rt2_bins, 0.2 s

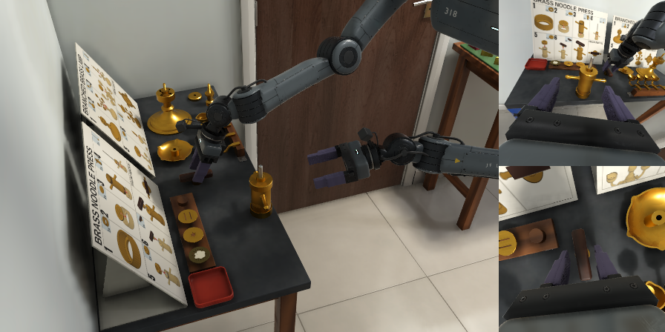R 718 -350 839, 38 -15 -91, -37 -93 0, 46. L 541 -53 953, 82 -51 -25, -53 -85 0, 80. Base. Camera 1206 606 1750, -44 -63 -64, -81 59 -2

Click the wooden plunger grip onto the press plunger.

0 128 128 125 128 128 128 129 128 128 128 128 128 128 37 128 128 128
